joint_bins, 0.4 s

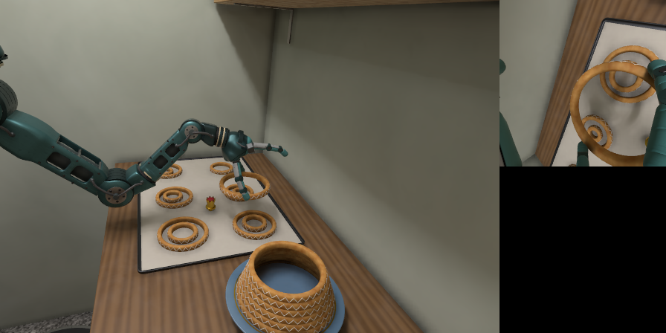R joints 26 39 95 -18 -57 -167, 638 -329 159, 47 -40 -79, -59 52 -62, 148, tips 0 -106 138, 84 49 146, -84 48 146. Torso joints 612. Base. Camera -3 -859 583, 68 60 -43, 68 -73 7

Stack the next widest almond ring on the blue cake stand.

160 134 124 134 128 123 255 128 128 128 128 128 128 128 128 128 128 128 128 128
